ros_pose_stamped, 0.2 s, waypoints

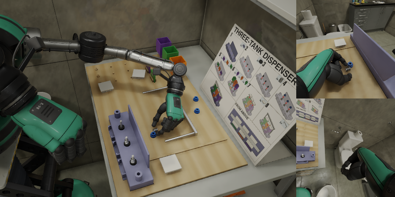R 312 -237 321, 0 1 -100, 90 -44 -1, 0, tips 16 39 123, 17 51 125, 7 44 68, -10 41 61, -22 40 55. L 531 48 24, -56 -12 -82, -21 98 0, 16, tips 15 -25 124, 15 -68 126, 6 -44 74, -10 -40 66, -21 -39 59. Base. Camera 413 -546 729, 10 73 -68, 99 -14 0
right_pose: {position: {x: 0.3121, y: -0.2374, z: 0.3210}, orientation: {x: -0.847, y: -0.531, z: 0.000, w: 0.004}}
right_gripper: {position: 0.0000}
right_thumb: {thumb_x: 0.0164, thumb_y: 0.0393, thumb_z: 0.1231}
right_index: {index_x: 0.0166, index_y: 0.0509, index_z: 0.1255}
right_middle: {middle_x: 0.0067, middle_y: 0.0441, middle_z: 0.0684}
right_ring: {ring_x: -0.0098, ring_y: 0.0412, ring_z: 0.0608}
right_little: {little_x: -0.0216, little_y: 0.0401, little_z: 0.0550}
left_pose: {position: {x: 0.5307, y: 0.0480, z: 0.0237}, orientation: {x: 0.098, y: -0.949, z: 0.031, w: 0.298}}
left_gripper: {position: 0.0155}
left_thumb: {thumb_x: 0.0152, thumb_y: -0.0252, thumb_z: 0.1244}
left_index: {index_x: 0.0149, index_y: -0.0679, index_z: 0.1258}
left_middle: {middle_x: 0.0065, middle_y: -0.0435, middle_z: 0.0743}
left_ring: {ring_x: -0.0095, ring_y: -0.0399, ring_z: 0.0660}
left_little: {little_x: -0.0213, little_y: -0.0385, little_z: 0.0591}
base: {forward: 0.0000, left: 0.0000, turn_left: 0.000}

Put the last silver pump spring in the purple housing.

right_pose: {position: {x: 0.3121, y: -0.2374, z: 0.3209}, orientation: {x: -0.847, y: -0.531, z: 0.000, w: 0.004}}
right_thumb: {thumb_x: 0.0160, thumb_y: 0.0425, thumb_z: 0.1230}
right_index: {index_x: 0.0168, index_y: 0.0472, index_z: 0.1248}
right_middle: {middle_x: 0.0067, middle_y: 0.0441, middle_z: 0.0687}
right_ring: {ring_x: -0.0099, ring_y: 0.0411, ring_z: 0.0612}
right_little: {little_x: -0.0214, little_y: 0.0398, little_z: 0.0553}
left_pose: {position: {x: 0.5301, y: 0.0479, z: 0.0225}, orientation: {x: 0.098, y: -0.949, z: 0.031, w: 0.298}}
left_gripper: {position: 0.0143}
left_thumb: {thumb_x: 0.0150, thumb_y: -0.0281, thumb_z: 0.1245}
left_index: {index_x: 0.0153, index_y: -0.0649, index_z: 0.1258}
left_middle: {middle_x: 0.0064, middle_y: -0.0435, middle_z: 0.0744}
left_ring: {ring_x: -0.0096, ring_y: -0.0398, ring_z: 0.0660}
left_little: {little_x: -0.0211, little_y: -0.0384, little_z: 0.0592}
base: {forward: 0.0001, left: 0.0000, turn_left: 0.000}
